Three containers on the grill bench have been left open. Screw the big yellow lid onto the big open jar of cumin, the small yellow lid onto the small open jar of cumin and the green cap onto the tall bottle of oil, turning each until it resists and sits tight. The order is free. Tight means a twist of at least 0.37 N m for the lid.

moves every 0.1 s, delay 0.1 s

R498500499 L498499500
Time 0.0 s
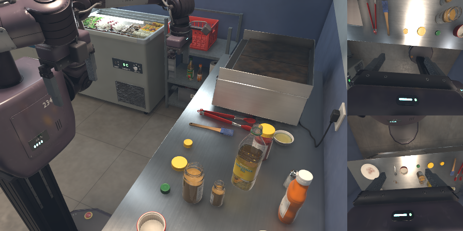C538 R443581382500600500541500591110e382541336 L505607458500600500458500409110e430542435

R498498500 L498497500
R498492500e502493500 L499492499e502493500
R498485500e502485500 L499485499e502485499
R498479499e502480500 L498479500e502480500
R498474499e502480498 L498474500e501478504
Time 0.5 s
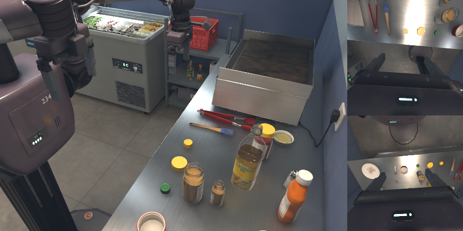C538 R443576382500600500541500591110e382538335 L505602458500600500458500409110e430539436

R498473499e502480497 L498472499e501478505
R498477500e502480499 L498477499e502479502
R499480500e502480501 L498480500e502480500
R499479499e502480500 L499479500e502480501
R498479499e502480500 L499479500e502480501
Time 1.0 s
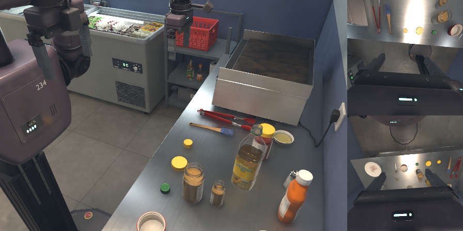C538 R443563382500600500541500591110e382527335 L505589458500600500459500409110e430527437

R498479499e502480500 L498479499e502480500
R498480500e502480501 L497479499e502480499
R498480500e502480501 L498480500e502480499
R498480499e502480501 L498481500e502480499
R498484499e502479502 L498484499e503481497
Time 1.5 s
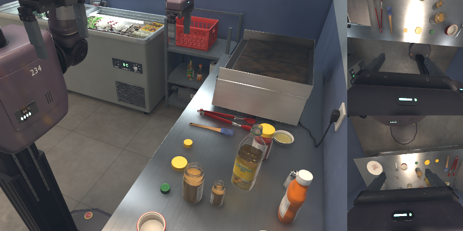C538 R443552382500600500541500591110e382515335 L505578458500600500459500409110e430516437

R498490500e502485503 L499489499e503487496
hold
hold
L498499500
hold
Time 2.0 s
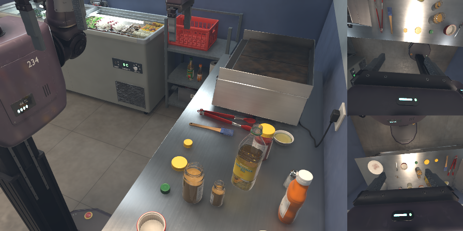C538 R443548382500600500541500591110e382509336 L506575458500600500458500409110e430510435

R498499499
R495502500503501502500 L502499498499500498486
R489507501509505509500 L513499494497501493500
R488514503517510517500 L526500489495502488500
R492520506525514522500e515517468 L537501483492503483500
R501525509531517524500e507513475 L545501479489503481500
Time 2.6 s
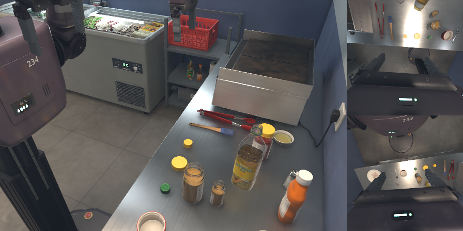C538 R439552384487598514549494587110e384512329 L511575456509599495457499410110e432511434

R514529513535520522500e502511479 L546501480487503480500
R525533514535522518500e504516475 L545500481486504480500e517507500
R531539511531523513500e510522471 L544499482485504480500
R534545507526522509500e515528470 L545498481485504481500e525509505
R533550505520520507500e518533470 L545498480484504482500e528511509
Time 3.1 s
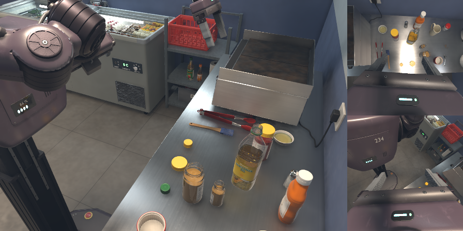C538 R449569389474561575582473550110e387520314 L537576444541586470450494414096e439513434

R529553503515519505500e519538470 L544499479482504483500e531512513
R524555504512517504500e518542471 L544498480481504484500e535516514
R519557507510515503500e519548474 L543497481481505484500e538522514
R515558509509514502500e519554477 L542497481481506485500e539526518
R512558511509514501500e517560480 L541496481480506486500e540531522
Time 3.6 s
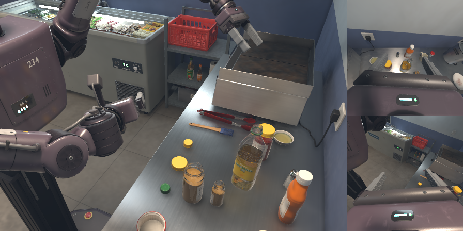C538 R465599392498533594596473512110e397542298 L562575432560556442440483422096e456521440

R509557514509513501500e514565484 L541496481479506486500e542540520
R508556517509514501500e512570489 L541496482479506487500e542549519
R508554518510515501500e511567497 L539496483479506489500e540556520
R508554519511517501500 L534496484480506490500e533558521
R511554517513521502500 L526497487483506492500e525556523
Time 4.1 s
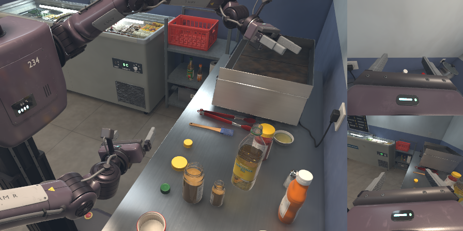C538 R472630399523516596595476481110e404577291 L586573422560515421426472438096e477543450

R512554512514525504500 L517497491488504494500e518546520
R512555502513528506500 L506497496494502497500e508527511
R509553493511528507500 L498497498
R504543488508523507500
R501530488504516505500
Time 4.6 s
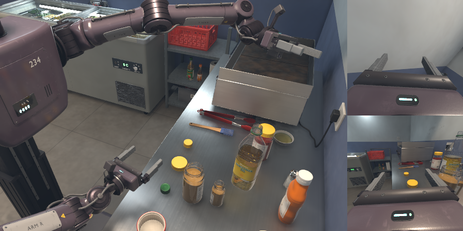C538 R479661403563500577577494437110e403613300 L595573418555496417420468449096e484560458

R501514492502509502500
R501504498
hold
hold
R498498499
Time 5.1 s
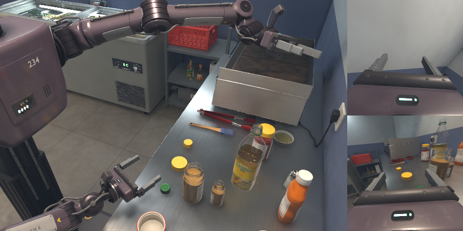C538 R479670400574500567567500426110e399621304 L595573418555496417420468449096e484560458

hold
R498498499 L495497498
R498498499 L494497498
R498498499 L494497498
R498498499
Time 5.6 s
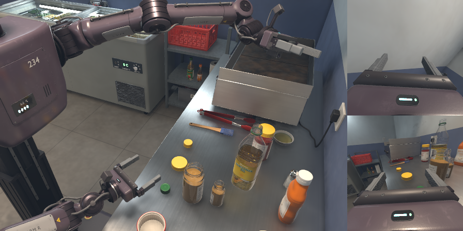C538 R479669400574500567567500426110e399621303 L594572418555496417420468449096e484559457

L496499499
hold
hold
hold
L497499500
L498500501500499501500
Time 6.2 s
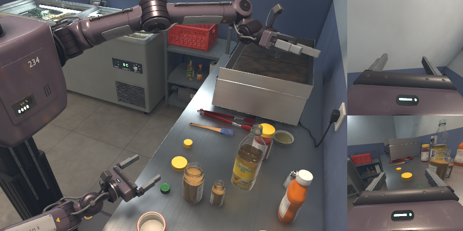C538 R479669400574500567567500426110e399621303 L594572418555496417420468449096e484558456

L499502503
L499503504501499502500
L500504506502498503500
L501504508502498503500e500505498
R498499499 L501505509503498503500e502507498
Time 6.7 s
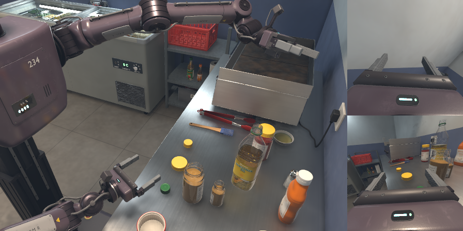C538 R479669400574500567567500426110e399621303 L596575421558500418423466446096e484559456

L502506510503497504500e501506499
L502506513503496505500e502504500
L502506514503496505500e501504500
L503505515504496505500e502506499
L503505516504495505500e503505499
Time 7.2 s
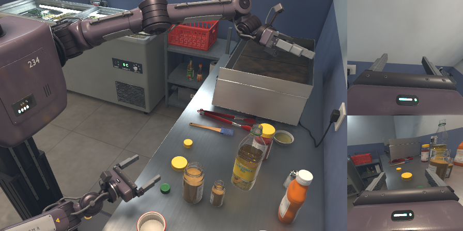C538 R479669400574500567567500426110e399621303 L598578428562509422429463440096e484559455

L503504516504495505500e501505499
L503502518504495505500e500505500
L503501518505495506500e501506499
L503499518505494506500e501505497
L502497516505494505500e501505496
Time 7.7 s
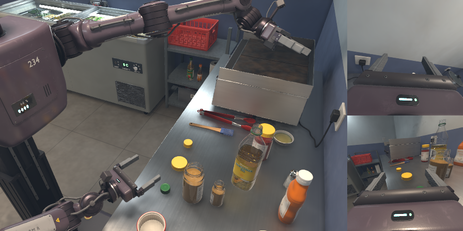C538 R479669400574500567567500426110e399621303 L602580439568524431441462429096e484561453

L502494515505494504500e501504497
L501493513506494505500e501504497
L501491512506494505500e500505497
L501489510506494504500e501505497
L500487506506494504500e500503496
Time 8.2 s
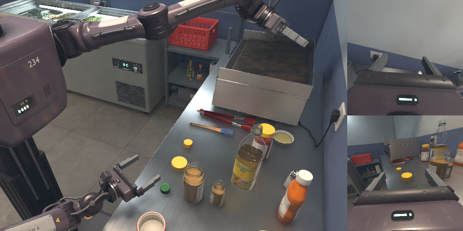C538 R479669400574500567567500426110e399621303 L604576446572537442453465419096e485562450

L499485503506494504500e500503495
L498484499506494504500e500504494
L498484496506494504500e500504494
L497485492507495504500e500504495
L496485488507495503500e500504493
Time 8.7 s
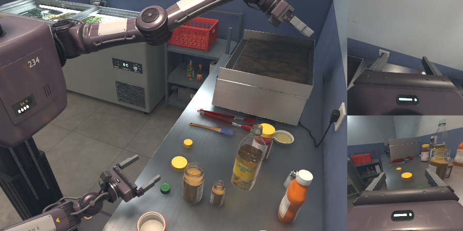C538 R479669400574500567567500426110e399621303 L605568446574550455465472411096e484564446

L496486484507494503500e501503492
L495487480508494504500e499504492
L494489476508494504500e499504492
L494491474509494503500e498504492
L495492472509493501500e498503490
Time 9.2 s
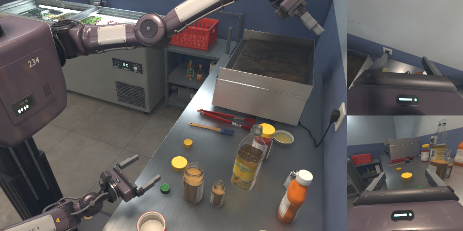C538 R479669400574500567567500426110e399621303 L604563436574560470476483404096e484566442

L495494469509493500500e498503489
L495496466510493499500e498503489
L494497465510492497500e498503487
L494498464510492496500e496503487
L494499463509493495500e496503488
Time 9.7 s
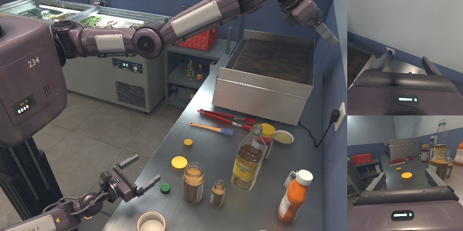C538 R479669400574500567567500426110e399621303 L602561417578562493490502401096e483569435

L493502463509494494500e495503486
L492504463508494493500e495504485
L491506464508494493500e496504487
L491508465508496492500e495504488
L491510467507496492500e496504486
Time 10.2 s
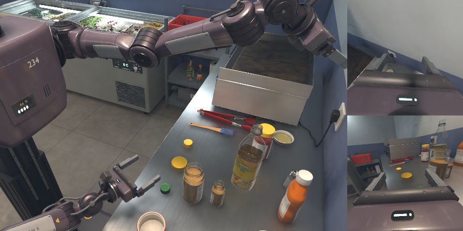C538 R479669400574500567567500426110e399621303 L599563396585551512503519402096e481573428

L490511468506497492500e495503487
L489512470506498491500e493505488
L489512471505498491500e494503488
L489513473505499491500e493504488
L489514476505500492500e494505489
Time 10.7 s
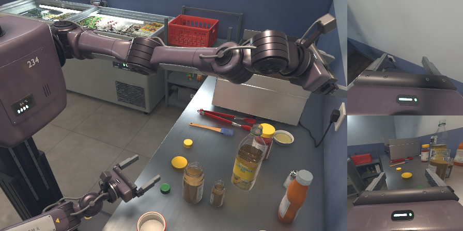C538 R479669400574500567567500426110e399621303 L594570378591535522512529405096e478577423

L489514478504500492500e494505488
L490514480503500492500e494503488
L490513481503501492500e494503490
L490512484503501492500e493504489
L490512486503501493500e494504489
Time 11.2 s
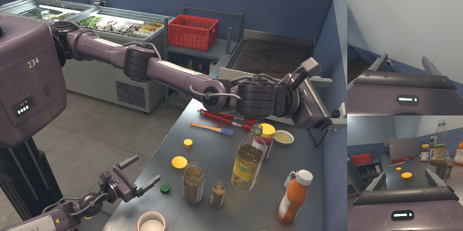C538 R479669399574500567567500426110e399621303 L590579365596517524517534408096e476581418

L490511487503502494500e494505491
L491510490502502494500e495505491
L491510491502502494500e495505491
L492509493502501494500e493503491
L493507493501502495500
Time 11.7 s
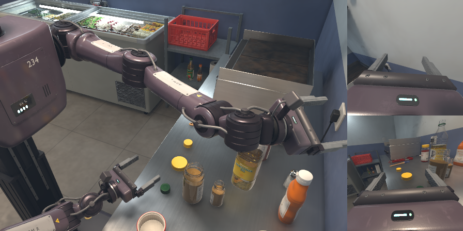C538 R479669400574500567567500426110e399621303 L586585357598504522519536409096e474583416

L493505494501502496500
L493506496501501497500
L494505498501501497500e495502493
L494504499501501497500e497501496
L495502500500501498500
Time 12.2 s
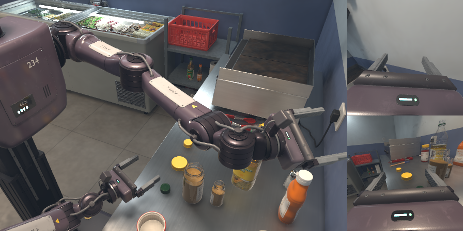C538 R479669399574500567567500426110e399621303 L584589354598498519519537409096e473585414

L496501500500501499500
L496500502500501499500
hold
hold
hold
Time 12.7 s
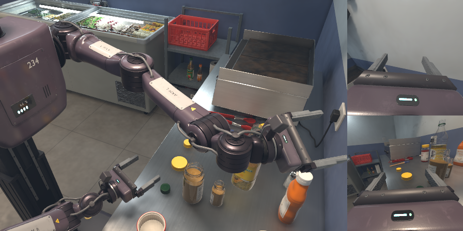C538 R479669399574500567567500426110e399621303 L584589353598496518518536409096e473585415

hold
L498496491501507500500
L499494478501515500500
L496497469502522503500
L490505464503527507500
L483516468504528511500e515501529
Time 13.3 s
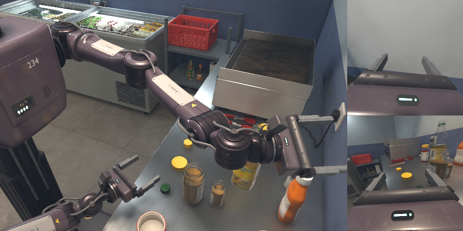C538 R479669399574500567567500426110e399621303 L583589343600498498499538408096e477584420

L476528475505527515500e513503532
L469539487506524520500e511509533
L464546500507520523500e508515532
L462547512508515524500e505516528
L462547521508511523500e502516522
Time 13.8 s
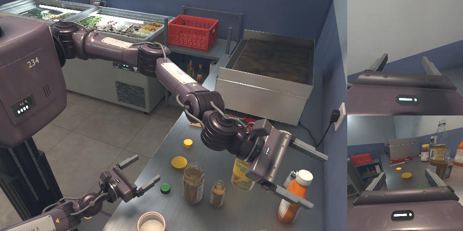C538 R479669399574500567567500426110e399621303 L570605333585529455447538424096e484588439

L463544527508506523500e501513519
L463542532509504523500
L462538536509502522500
L462535539509499521500
L462532541509498520500
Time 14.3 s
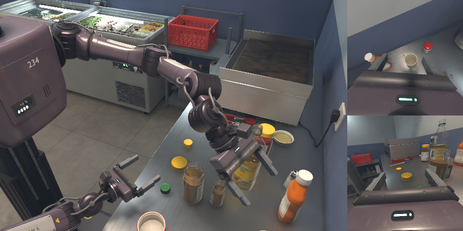C538 R479669400574500567567500426110e399621303 L548630350556570455425520437096e485597453

L461529543510497520500
L461526544510495519500e501496510
L461523544510494518500e504482516
L461519545510494518500e505471520
L462516545510493517500e504465520
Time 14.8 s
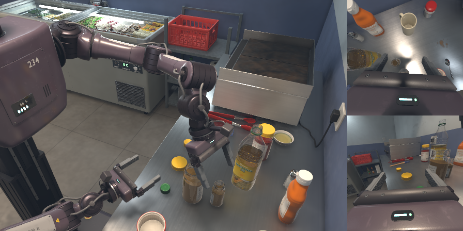C538 R479669400574500567567500426110e399621303 L528645373531591472426505433096e486592463

L468511538509493514500e502466516
L475507529507495510500e501476508
L486503515504497506500e500488503
L495501505e501495497
hold
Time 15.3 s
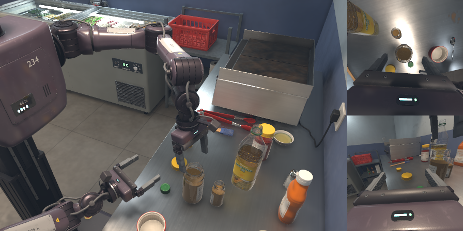C538 R479669400574500567567500426110e399621303 L516649388516598485431500427096e486582468

hold
L498499500
hold
L499504500
L500512499e501498496
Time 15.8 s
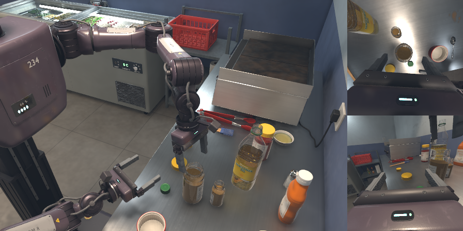C538 R479669400574500567567500426110e399621303 L516649388515598486431500427096e486581468

L501523499e501497495
L502531498e501499494
L501535498
L500533499
L500527499
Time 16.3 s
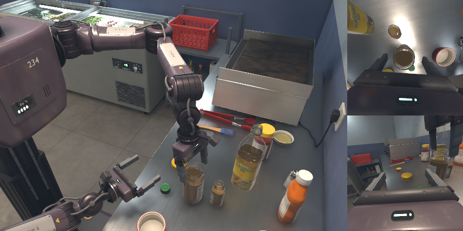C538 R479669400574500567567500426110e399621303 L517663387515598486431500427096e486582466

L500520499
L499512500
L499505500
hold
hold
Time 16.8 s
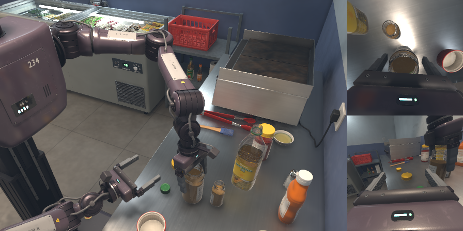C538 R479669400574500567567500426110e399621303 L518673387515598486431500427096e486587465

L498499501500500500460
L498499501500500500460
L499499500500500500460
hold
hold
L499499500500500500460
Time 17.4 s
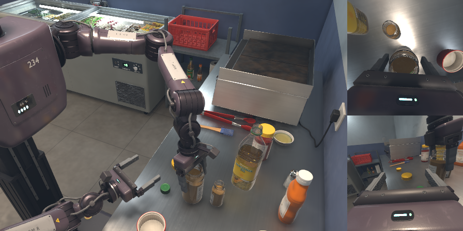C538 R479669400574500567567500426110e399621303 L518673387515598486431500427075e486587465

L499499501500500500460
L499499501500500499490
L498499500500500499490
L498499500500500500490
hold
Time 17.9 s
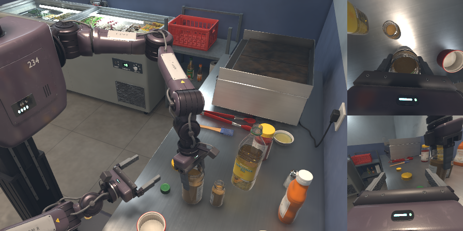C538 R479669400574500567567500426110e399621303 L518673387515598486431500427068e486587465

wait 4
L499499500
L501500501
hold
L500500502
L500500501
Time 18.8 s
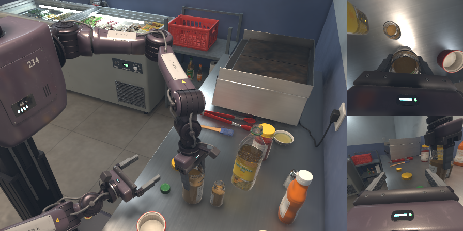C538 R479669400574500567567500426110e399621303 L518673387515598486431500427068e486587465

hold
hold
L497490501
L494479503
L486470509500499500500e499487513
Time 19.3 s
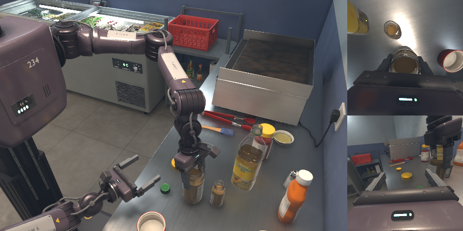C538 R479669400574500567567500426110e399621303 L518670387515598486431500427068e486585467

L476471518500497500500e498484518
L468480524500496500500e496483526
L462491528500497500500e493489527
L460497528500497500500e492495527
L459500525500496501500e492492521
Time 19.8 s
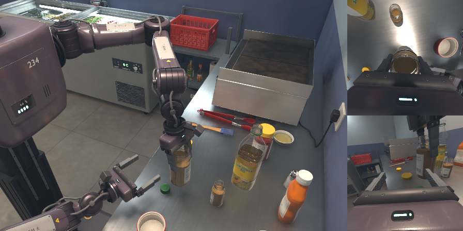C538 R479668400574500567567500426110e399621303 L505660397516598486435500424068e484579479

L457499512500497501500e497492507
L455499497501498500500e503492492
L460499483e509489474
L466499476e510491467
L474499478e507491468
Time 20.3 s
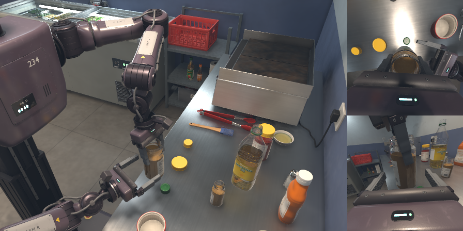C538 R479669400574500567567500426110e399621303 L483661402517598487439500421068e484574479

L482499485e504489476
L491498492e502491487
hold
hold
hold
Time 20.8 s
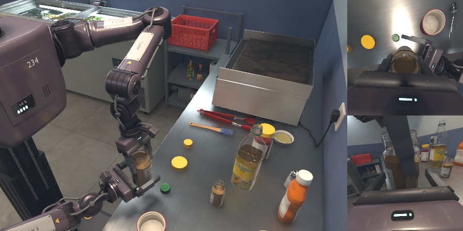C538 R479669400574500567567500426110e399621303 L475660394517598488438500421068e486570469

hold
hold
hold
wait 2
R499500500500500500460
R499500500500500500460
